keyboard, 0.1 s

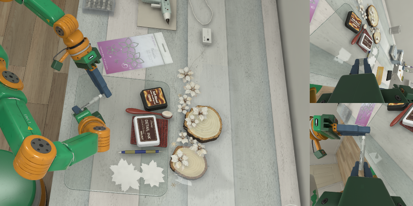R -53 1226 675, -28 69 67, 49 70 -51, 14. L 21 1244 759, 53 71 -47, 48 -70 -52, 13. Camera 1358, 12 86 51, 99 -13 0

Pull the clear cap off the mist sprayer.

R> x14 L> f1 x13
